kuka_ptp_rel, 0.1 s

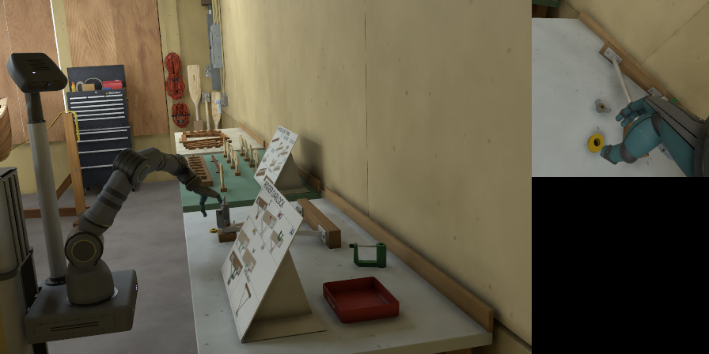R joints -5 33 59 90 -69 74 98, 452 307 69, 3 2 -100, 95 -30 2, 44, tips 12 11 104, 18 68 105, 3 68 105. Torso joints 440. Base. Camera 349 -1514 587, 16 96 -21, 98 -18 -6

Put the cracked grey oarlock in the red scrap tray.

PTP_REL {A1 0.52, A2 -1.53, A3 0.60, A4 -2.14, A5 1.07, A6 2.10, A7 -0.72}
